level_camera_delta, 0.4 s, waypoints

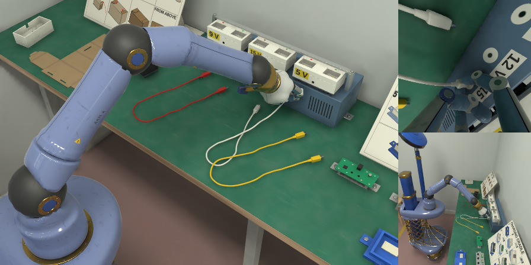R 237 825 939, 46 74 49, 45 -67 59, 18, tips 0 28 101, 11 -4 140, -11 -3 140. Base. Camera 877, -1 72 70, 100 1 0

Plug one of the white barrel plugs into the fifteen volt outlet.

R504502504522499526497t500500500i480505491m519503491 B500500500
